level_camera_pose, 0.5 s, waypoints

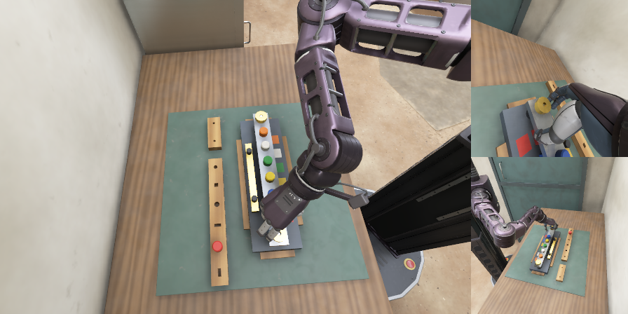R 75 516 111, 1 100 -1, -79 0 -62, 49, tips 13 10 105, 21 74 105, 5 70 105, -8 34 55, -18 33 50. Base. Camera 599, -3 89 46, 100 3 0
R519629278501600499421500438049t500500500i500500500m500500500r500500500l500500500 B500500500

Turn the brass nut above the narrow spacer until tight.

R526629283501600499421500438044t500499500i498490500r500500499
